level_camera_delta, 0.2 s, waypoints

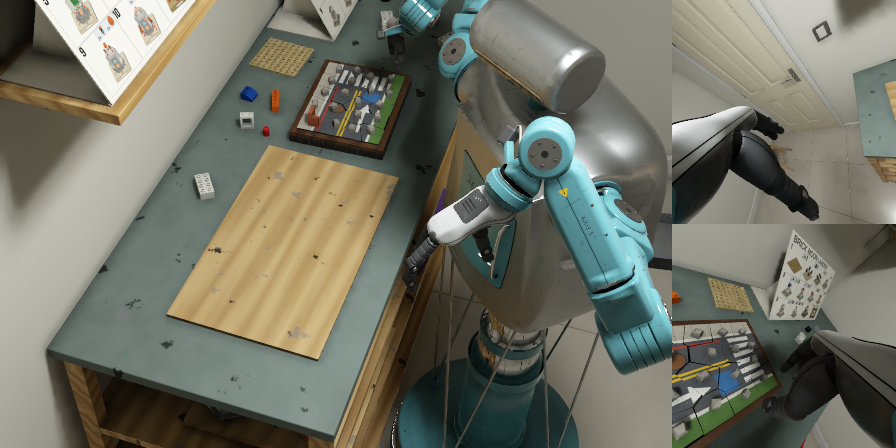R 165 1355 1860, 0 100 0, -20 -1 98, 27, tips 15 17 124, 15 76 125, 7 43 74. L 172 976 868, 0 100 0, 93 0 37, 96, tips 15 12 123, 21 -106 124, 4 -106 125. Base. Camera 1509, 1 72 70, 100 -2 0

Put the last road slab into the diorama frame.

R505499497500500500504t500497500i500502500m500500500 L499500500 B500500500
